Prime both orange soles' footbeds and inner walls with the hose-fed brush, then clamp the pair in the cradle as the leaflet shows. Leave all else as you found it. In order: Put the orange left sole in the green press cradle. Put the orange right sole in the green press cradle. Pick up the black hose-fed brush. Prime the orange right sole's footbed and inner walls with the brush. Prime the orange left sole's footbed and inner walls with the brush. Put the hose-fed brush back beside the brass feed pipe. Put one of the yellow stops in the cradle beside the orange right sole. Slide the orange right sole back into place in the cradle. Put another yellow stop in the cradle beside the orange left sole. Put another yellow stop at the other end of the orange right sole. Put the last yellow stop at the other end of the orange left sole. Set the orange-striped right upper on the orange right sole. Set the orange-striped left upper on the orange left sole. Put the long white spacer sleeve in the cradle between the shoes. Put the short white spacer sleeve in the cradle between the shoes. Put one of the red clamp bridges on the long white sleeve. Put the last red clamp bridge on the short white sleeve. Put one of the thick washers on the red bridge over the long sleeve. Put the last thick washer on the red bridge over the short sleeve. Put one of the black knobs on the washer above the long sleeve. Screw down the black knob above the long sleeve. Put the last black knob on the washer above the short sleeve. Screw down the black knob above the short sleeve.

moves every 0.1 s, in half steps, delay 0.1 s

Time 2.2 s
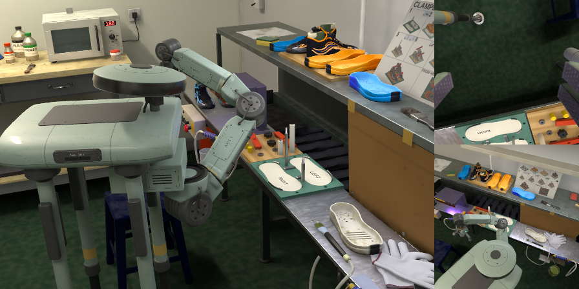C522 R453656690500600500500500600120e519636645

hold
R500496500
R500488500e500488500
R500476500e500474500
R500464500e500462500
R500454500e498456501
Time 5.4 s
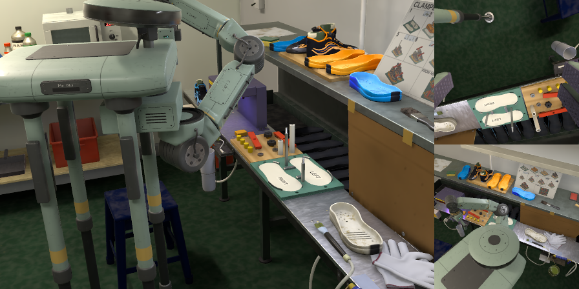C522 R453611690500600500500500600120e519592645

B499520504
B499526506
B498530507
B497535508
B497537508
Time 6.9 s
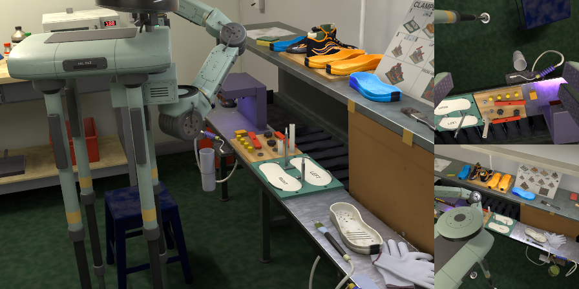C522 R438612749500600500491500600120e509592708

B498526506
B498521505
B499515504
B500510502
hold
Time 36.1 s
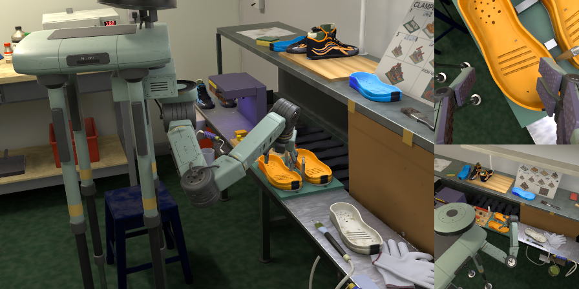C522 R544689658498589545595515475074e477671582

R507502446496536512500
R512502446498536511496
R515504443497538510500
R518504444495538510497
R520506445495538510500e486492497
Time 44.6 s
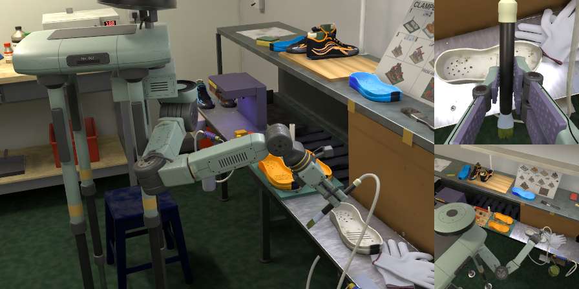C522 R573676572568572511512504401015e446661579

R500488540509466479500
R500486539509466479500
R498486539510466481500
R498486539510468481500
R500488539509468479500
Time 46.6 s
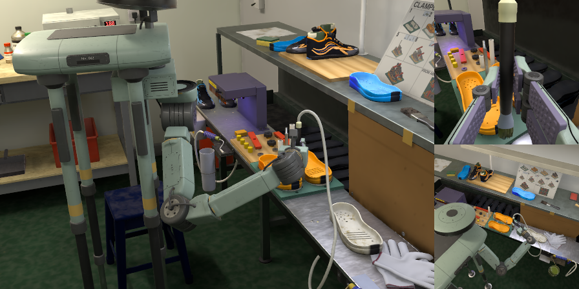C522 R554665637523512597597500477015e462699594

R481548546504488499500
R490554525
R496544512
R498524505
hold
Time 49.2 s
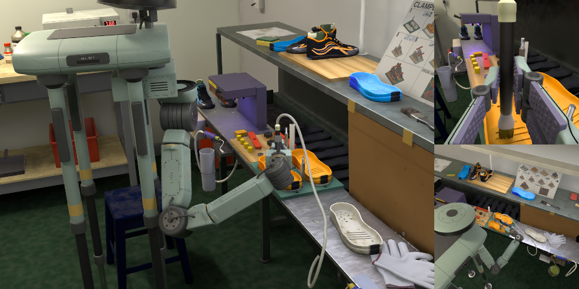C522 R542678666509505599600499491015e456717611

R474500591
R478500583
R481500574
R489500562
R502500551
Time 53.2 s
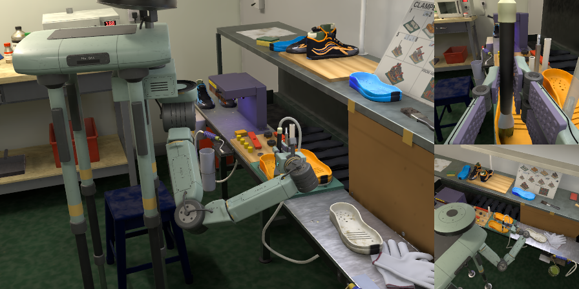C522 R542677658480506598598505519015e470708602

R485498557501506502500
R488500558501506502500
R488500558
R487500556
R487500552
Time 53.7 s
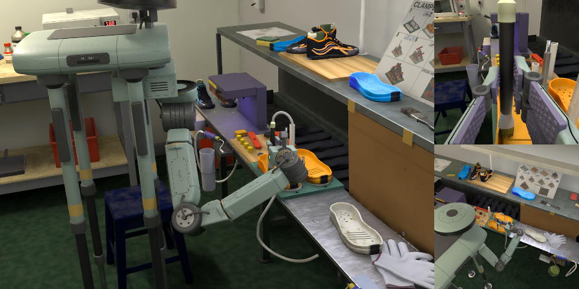C522 R539677672485506599599504515015e467713607

R489500540
R495498521
hold
R498500501
hold
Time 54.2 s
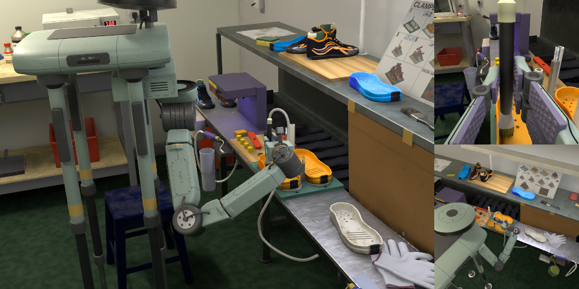C522 R537677679485506599599505515015e467715609

hold
hold
R496500517500498506500
R493500533e499502503
R488500547
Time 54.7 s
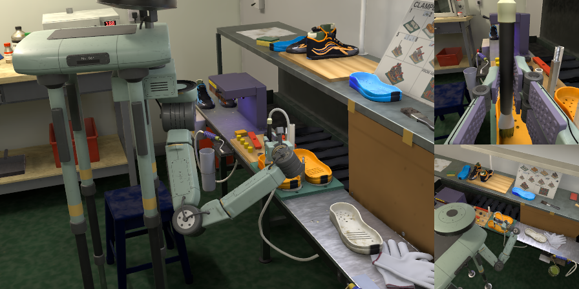C522 R537677681484506599599505515015e467715609

R485498551
R482500556
R485500557501500504500
R494498553503500501500
R504498545503500497500
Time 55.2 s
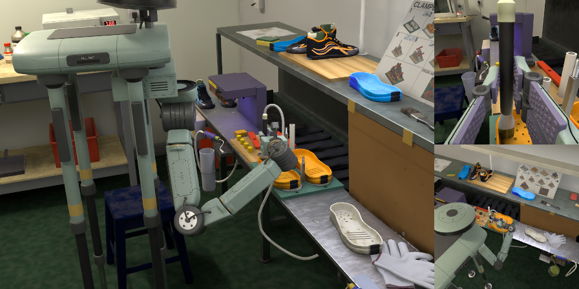C522 R534677693484506599599505516015e467718613

R513500536504500492500
R518500525504502494500
R518500513
R514500508503500497500
R513500501506500493500
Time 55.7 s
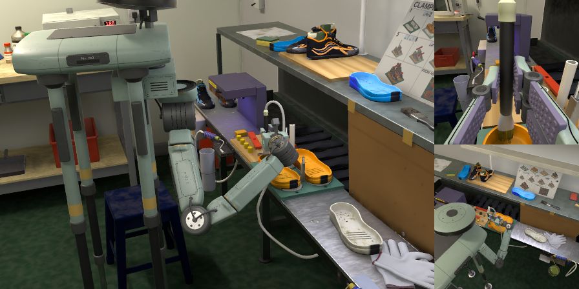C522 R537677701484506599599502515015e473718614

R518500496507500489500
R525500482507502489500
R529500468504500492500
R527500453502500493500
R524500444
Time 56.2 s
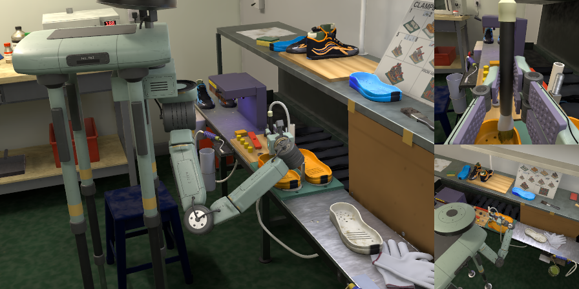C522 R542677697485503599599495515015e475718615

R519498437
R517500438
R517500438
R518500435
R521500437
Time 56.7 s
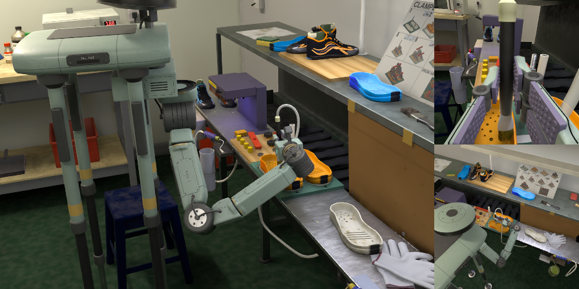C522 R547677680485503599599494516015e476713609

R525500437
R533500439499496498500
R536500442499490498500
R534500442500488500500
R528500443499488498500
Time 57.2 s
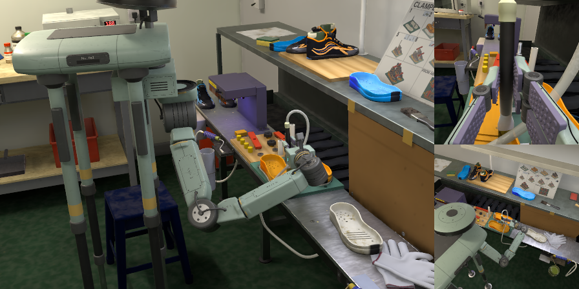C522 R555677664480503598598494520015e483705603

R520500445497488499500
R514498448497488497500e528462479
R508500452e515470482
R502500459498498501500
R497500463499500503500
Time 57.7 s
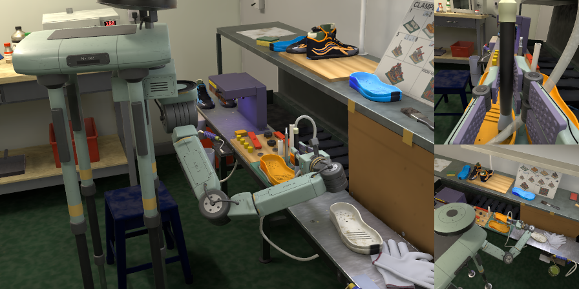C522 R558677651471504596595494529015e489697599

R495500470497500503500
R493500475498500505500e491486486
R492500479496500508500e489482483
R491500486498500507500e485484484
R489500493e486488486
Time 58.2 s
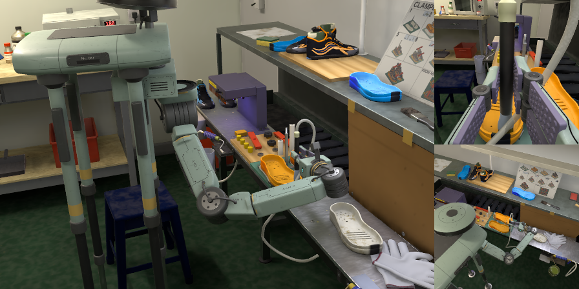C522 R557677644471504596596499529015e487695596

R490500497
hold
hold
hold
R490496512
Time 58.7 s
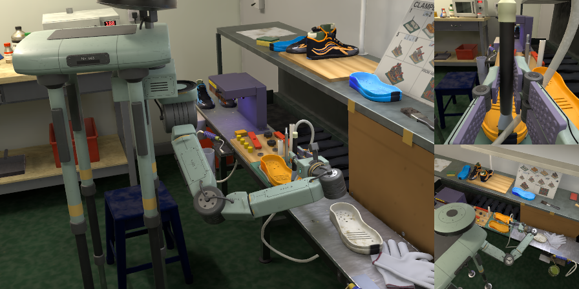C522 R556677643471504596596500529015e485693595

R479486525
R490466529498500501500
R512450527
R550456524500502500500
R579472524502504499500
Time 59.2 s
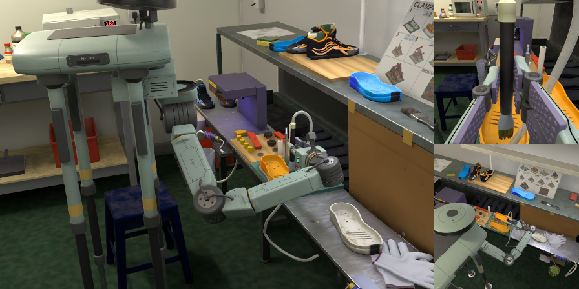C522 R555669649471505596596501529015e485692594

R597488525502506499500e573462513
R598500527500508500500
R573524524500510500500
R546544519500512500500
R526546514500510500500
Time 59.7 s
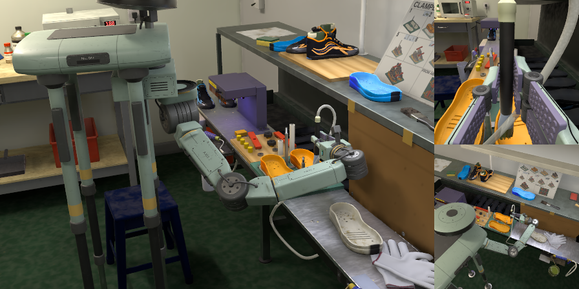C522 R577670656476505597597501524015e503685598

R514534508500506500500
R506520504500504500500
hold
hold
hold
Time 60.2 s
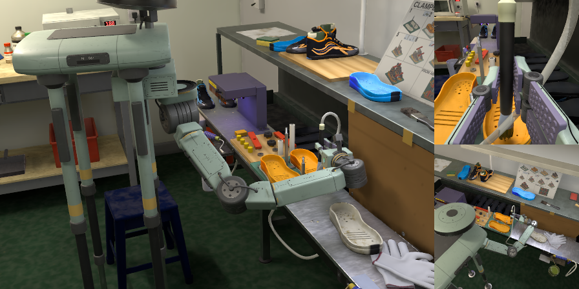C522 R580676657481505598598501519015e502688600

R497506499502500499500
R496512500503500497500
hold
hold
R500502500
hold
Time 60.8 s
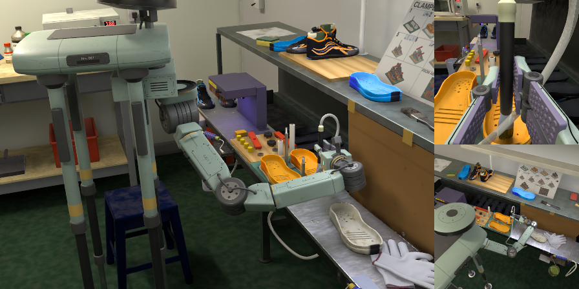C522 R579678657481504598598499519015e502690600

hold
hold
R493500509500496500500
R484500519500494500500
R481500539501494502500
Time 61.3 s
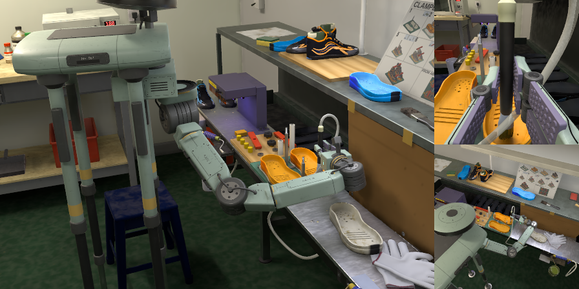C522 R578678658479504598598499521015e501690600

R481502558501498502500
R482502577
R481502591502502499500e487528511
R481502597503502501500
R481502597
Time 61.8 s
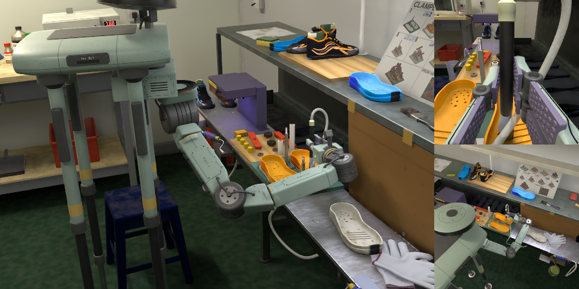C522 R573678675478504598598499522015e499696603

R478502596
R475502593
R475502582
R480500572
R489500557502502499500
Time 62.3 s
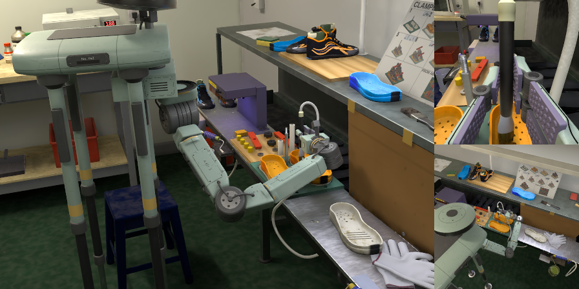C522 R568678696479504598598500521015e499700607

R498500546502504499500
R500498534500504500500
R500496528e505496502
R504496522500504500500e504496500
R512498515502506499500e505498502
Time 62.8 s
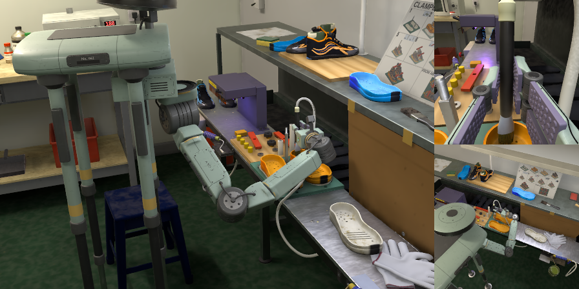C522 R567677708481504598598500519015e501702609

R519502493e502500499
R523504470500504500500
R521502454
R520502445
R522502434
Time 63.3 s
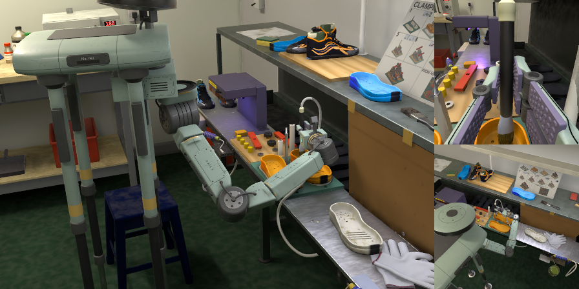C522 R571678703484503599599499516015e501701608

R526502422
R528502415498502501500
R527502413498504501500
R526502411497508499500
R527500413497510499500
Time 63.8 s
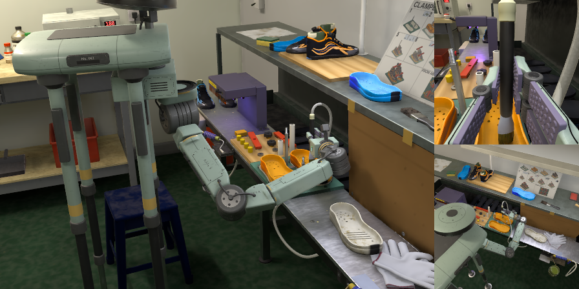C522 R578678682487503599599500513015e500697604

R527500417498512501500
R524500427500510500500e494480483
R518502434
R511502445498498501500
R500502461498492501500
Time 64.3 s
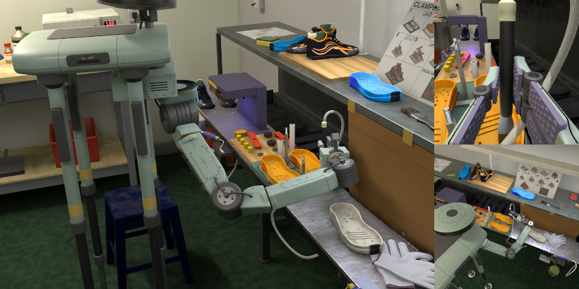C522 R584678662494503600600499506015e499692600

R490500474500488500500
R482500481500486500500
R478500487500484500500
R475500490498482501500
R476500492498484501500
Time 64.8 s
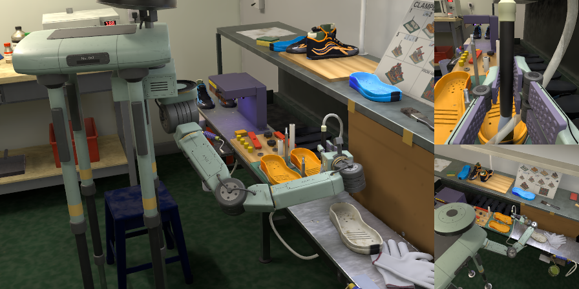C522 R580678656482503598598499518015e502689600

R484498497498490507500
R491496504496494512500
R490496512496498512500
R482498520
R478498527
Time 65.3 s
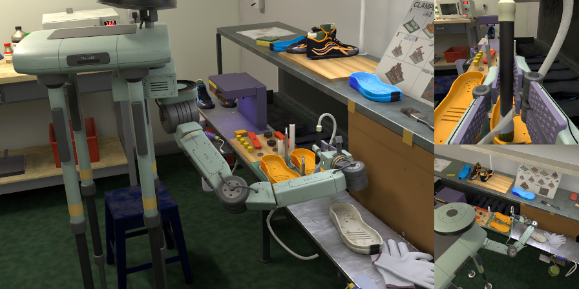C522 R577677656476504597597505524015e502689600

R477500534
R479500540
R484500542e490512502
R488500547e494510502
R490498553
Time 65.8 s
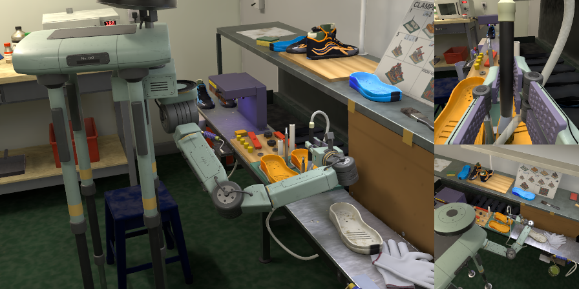C522 R572677666476505597597505524015e498693600

R491498557
R495500560
R497500559
R495500560
R489498555
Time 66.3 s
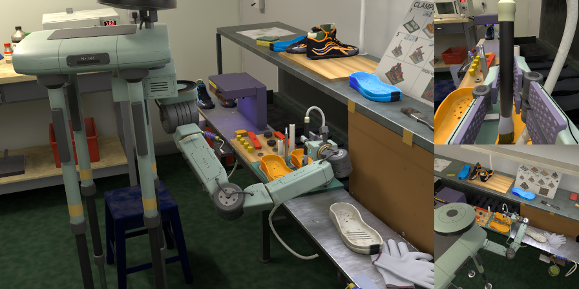C522 R570677679476505597597506524015e499695602

R487498545
R490500529
R494500513
hold
hold
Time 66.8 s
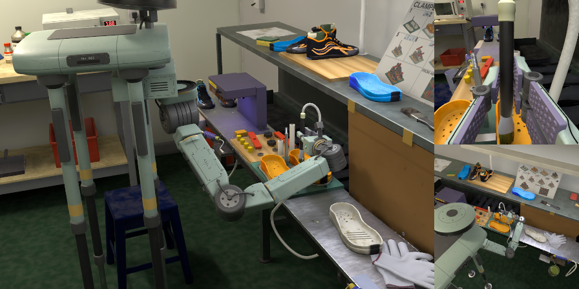C522 R568677688476505597597505524015e499698605

R496502517511500507500
R492504535519500510500
R488504547
R484500549506500504500e496514512
R481500552
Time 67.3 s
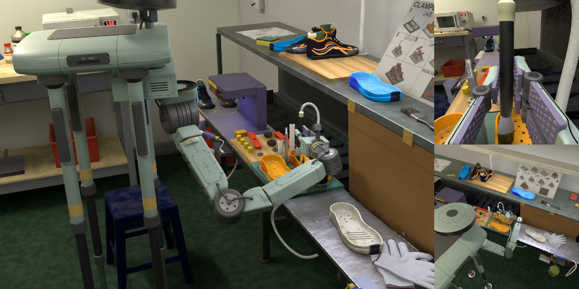C522 R567678695476496597597507524015e498703608

R482500554
R492500552501502497500
R502500546502504495500
R509500535504506494500
R510500522504506494500
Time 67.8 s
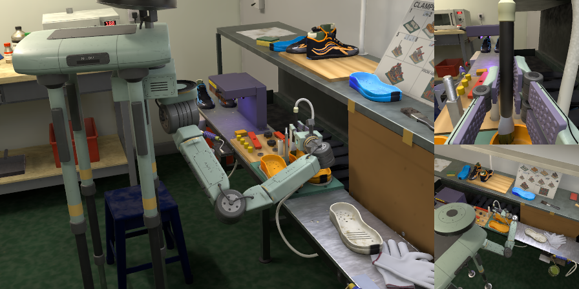C522 R565678708478496598597504522015e499705611

R511498511504506494500
R512498508505506496500
R517500504506506493500
R523500498507508491500
R529500485507510489500
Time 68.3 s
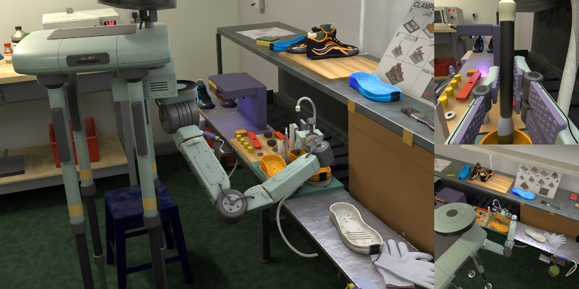C522 R568678710483496598599499517015e500706613

R531500469505510492500
R531500452504508492500
R526500443
R524500438
R522500438
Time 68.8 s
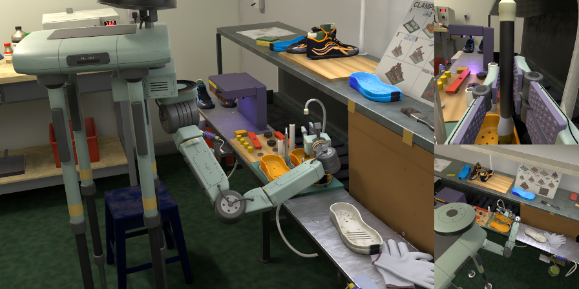C522 R575678698488493599599495512015e499705612

R522500438
R523500436499502498500
R525500435499506498500
R525500437499510498500e493484481
R527500436499512498500e490486480
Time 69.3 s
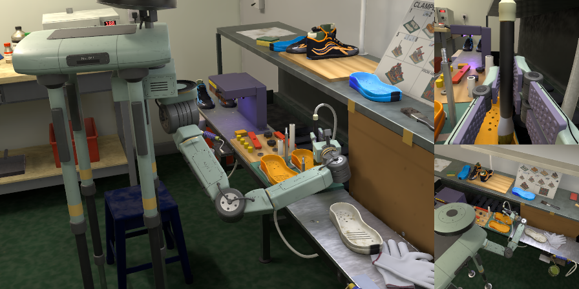C522 R581678682491493599600495508015e499702608

R527500441499514498500e492490484
R518500461
R508500486
hold
R503500501
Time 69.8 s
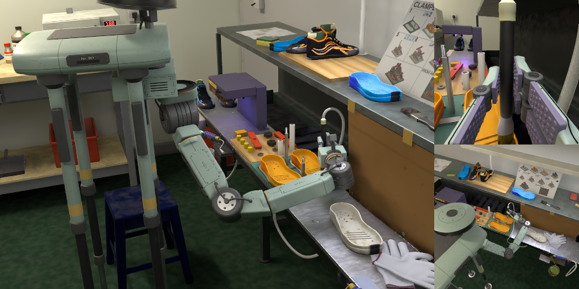C522 R584678673497493600600496503015e498701606

hold
R502500499
R504500482502504495500
R505502457504508494500
R505502445505506496500
R500500444501500497500
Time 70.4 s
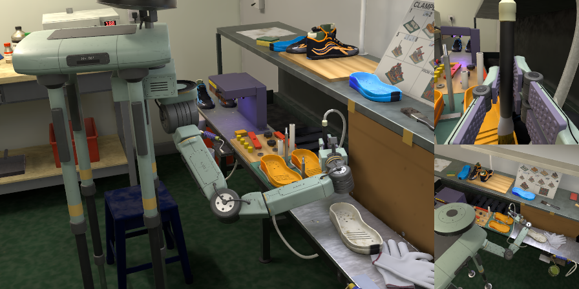C522 R585678666500490599600495499015e496701606

R496500450497494499500
R495500457498490501500
R494500466498486505500
R494500472496484508500
R491500476496484506500
